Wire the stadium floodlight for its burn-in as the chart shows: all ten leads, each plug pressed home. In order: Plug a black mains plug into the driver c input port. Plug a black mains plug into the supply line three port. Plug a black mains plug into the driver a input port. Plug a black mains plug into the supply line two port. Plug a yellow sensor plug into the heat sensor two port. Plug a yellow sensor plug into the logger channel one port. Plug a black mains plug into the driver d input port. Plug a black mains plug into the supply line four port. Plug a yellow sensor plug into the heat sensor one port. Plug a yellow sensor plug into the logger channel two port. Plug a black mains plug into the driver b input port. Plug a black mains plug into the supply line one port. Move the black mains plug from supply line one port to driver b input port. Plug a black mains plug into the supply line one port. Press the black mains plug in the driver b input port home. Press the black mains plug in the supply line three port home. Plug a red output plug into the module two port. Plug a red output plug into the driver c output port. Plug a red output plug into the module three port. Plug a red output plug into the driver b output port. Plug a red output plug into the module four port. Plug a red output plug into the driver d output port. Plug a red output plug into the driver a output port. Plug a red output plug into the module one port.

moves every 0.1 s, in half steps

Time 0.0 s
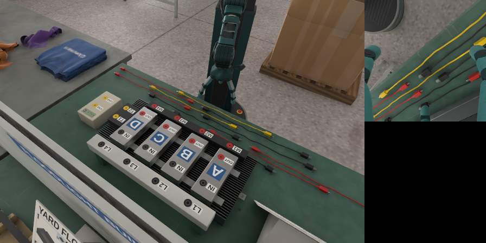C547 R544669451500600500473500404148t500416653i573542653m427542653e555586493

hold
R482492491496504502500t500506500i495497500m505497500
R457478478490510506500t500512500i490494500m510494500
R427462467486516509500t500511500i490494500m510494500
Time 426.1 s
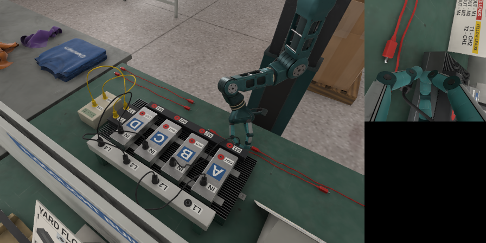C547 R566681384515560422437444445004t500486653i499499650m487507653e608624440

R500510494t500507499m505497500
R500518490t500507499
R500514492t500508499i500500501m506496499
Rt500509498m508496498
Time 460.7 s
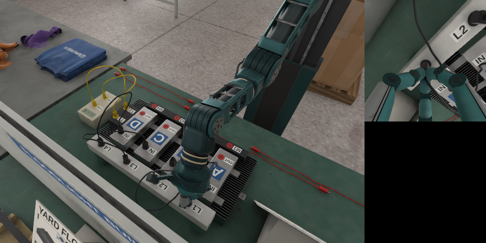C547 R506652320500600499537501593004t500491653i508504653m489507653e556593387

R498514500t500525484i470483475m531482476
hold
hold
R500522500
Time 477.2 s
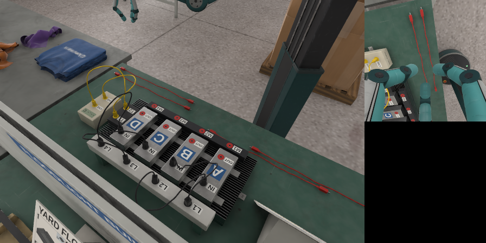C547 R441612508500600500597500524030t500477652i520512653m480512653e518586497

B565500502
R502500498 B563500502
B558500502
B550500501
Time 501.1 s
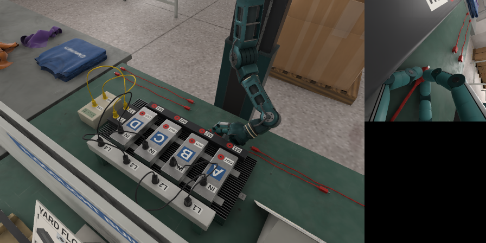C547 R539690410433552552532457585005t500486651i503502650m487507651e563624450

R512476488t500506497i497498498m507495496
R519470485t500505498i499500500m506496497
R521470485m506496497
R514478491m506496497
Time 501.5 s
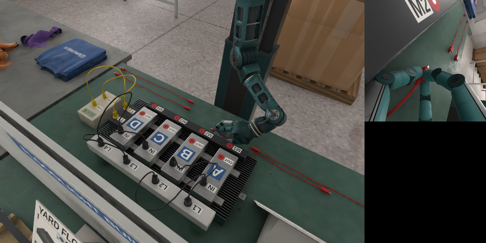C547 R542686408432552552532458585006t500486652i504502650m487507651e563623449

R506488494m506496497
hold
R500500500
hold
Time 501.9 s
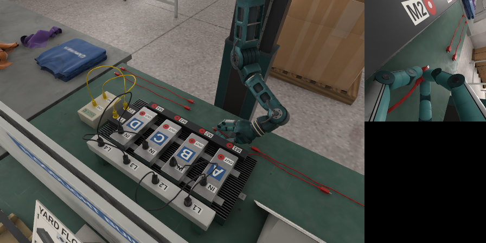C547 R543683407432552552532458585006t500486652i504502651m487507651e564623449

Ri500500499m506495497
Rt500508496i497498498m508494495
Rt500514492i489494492m516489489
Rt500520488i482489486m524485482
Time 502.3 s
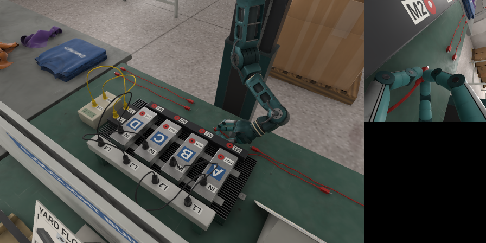C547 R543683407432552552532458585004t500486651i503502650m488507651e564623449

Rt500520488m524485482
Ri484491488m523485483
Rm523485483
Ri485491489m523485483
Rm523484483
Rm523484482
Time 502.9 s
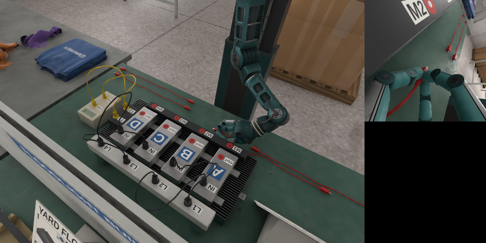C547 R543683407432552552532458585003t500487651i502501649m488507651e564623449

R502498502500502500500m523484482
R511490518492516498500i486492489m523484482
R519480533486534495500m523484482
R518476543482550487500t499520488i486492490m523484482
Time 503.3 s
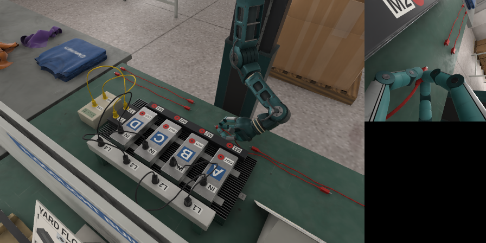C547 R545682410439556557541461582003t500487651i502501649m488507651e563624451

R512476541483560479500t499523486i483490487m526482479
R503478534485564473500t499525484i480488484m529480475
R497480524485566469500t499528481i477487480m532479471
R491480518485564467500t499528481m531479471
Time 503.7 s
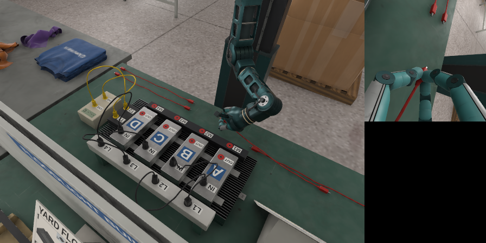C547 R548678417474569567564461566002t500487651i501501649m488507650e559624455

R488478512483564467500i478487481m531479471
R482476507479562467500t499525483i481489484m529480474
R476474503477562469500t499520488i488493491m523483481
R472472501475562471500t499520488m523483481
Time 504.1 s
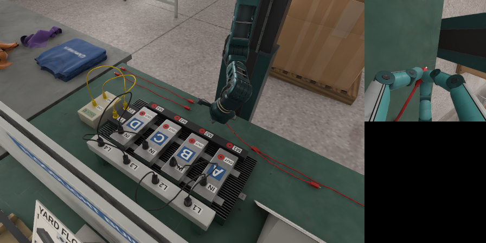C547 R546673419528579555578449535002t500487651i501501649m488507650e557624458

R468472499473562473500t499520488m523482481
R466474499473564477500t499520488i488493492m523482481
R466474497473564479500t499520488m523482481
R468476493475566481500t499520488m523482481
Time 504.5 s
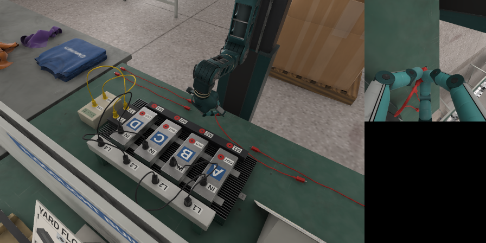C547 R540667417560578518578438509002t500487651i502501649m488507650e557624461

R472478487477568483500t499520488m523482481
R477482481481568483500t499521488i488493492m523482481
R481482473485568481500t499521487m523482480
R483484465489570480500t499521487i489494492m523482480
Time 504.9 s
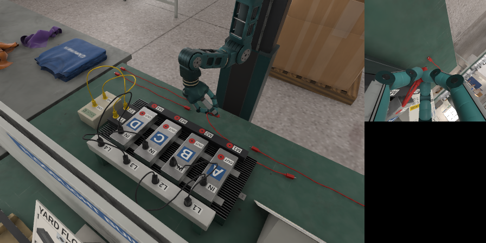C547 R535663412568569474567428483002t500487651i502501650m488507650e559624463

R488486459493570478500t499521487m523482480
R488486455497568476500t499521487i489494493m523481480
R488486451499568474500t499521487m523481480
R488486449501568470500t499521487m523481480
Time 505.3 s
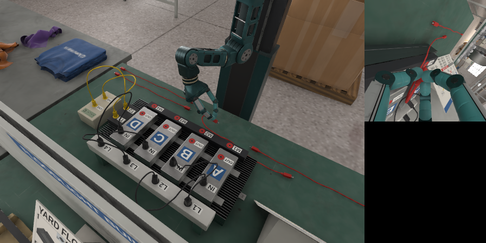C547 R532659402557557441539418458003t500487651i502501650m488507650e561624464

R488486449501568468500t499521487i490494493m523481480
R486484453503568468500t499521487m524481479
R484484457507566466500t499521487i490494494m524481480
R484486461509564462500t499521487m524481479
